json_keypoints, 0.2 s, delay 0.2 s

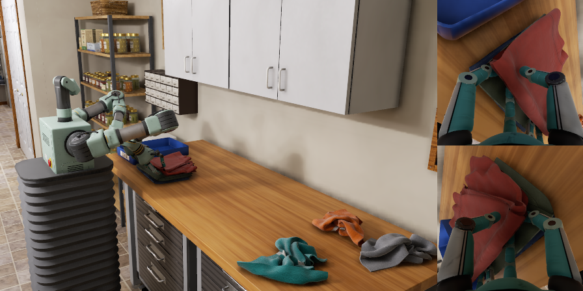R 447 -92 59, 66 0 -75, -75 0 -66, 39, tips 0 -28 147, 24 14 147, -24 14 147. L 446 89 60, 66 0 -75, 75 1 66, 39, tips 0 28 147, 24 -14 147, -24 -14 147. Base. Camera -395 -1935 765, 53 80 -28, 84 -55 1
{"right": {"points": [367.6, -91.6, 149.2, 469.2, -91.9, 78.6, 424.5, -91.8, 39.4], "thumb": [0.0, -27.6, 146.7], "index": [23.8, 14.2, 147.0], "middle": [-24.2, 13.9, 146.9]}, "left": {"points": [367.1, 88.9, 149.7, 468.6, 89.5, 79.2, 424.0, 89.1, 40.0], "thumb": [0.0, 27.7, 146.6], "index": [24.0, -13.6, 147.0], "middle": [-24.0, -14.2, 147.1]}, "base": [0.0, 0.0, 0.000]}

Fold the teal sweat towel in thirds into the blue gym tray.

{"right": {"points": [366.8, -91.5, 148.9, 468.0, -91.8, 78.1, 424.0, -91.6, 39.4], "thumb": [0.0, -27.6, 146.9], "index": [23.4, 14.0, 146.9], "middle": [-23.7, 13.6, 146.8]}, "left": {"points": [366.9, 89.0, 149.7, 468.4, 89.4, 79.2, 424.1, 89.1, 40.2], "thumb": [0.0, 27.5, 146.5], "index": [24.2, -13.6, 146.9], "middle": [-24.4, -13.4, 146.8]}, "base": [-3.6, 0.0, 0.000]}
